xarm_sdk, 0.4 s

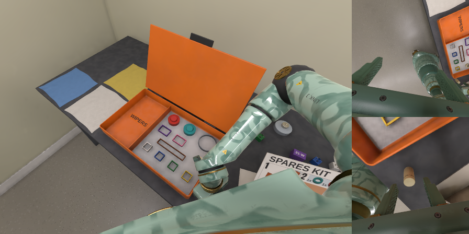R 158 -171 76, -22 -8 -97, 35 -94 0, 52. L 438 364 501, 0 0 -100, 0 -100 0, 110. Base. Head -17 54. Camera 95 -21 719, 56 -17 -81, -29 -96 0
right.set_servo_cartesian([158.0, -171.1, 75.9, -179.9, 13.8, 20.6])
right.set_gripper_position(400)
left.set_servo_cartesian([438.3, 363.9, 500.7, 180.0, 0.0, 0.0])
left.set_gripper_position(850)
base.move(0.0, 0.0, 0.0)
head.move(-17.1, 54.4)

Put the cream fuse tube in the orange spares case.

right.set_servo_cartesian([155.7, -169.8, 65.7, -179.9, 13.7, 20.6])
left.set_servo_cartesian([438.3, 364.0, 500.7, 180.0, 0.0, 0.0])
base.move(0.2, 0.1, 0.0)
head.move(-17.0, 54.4)
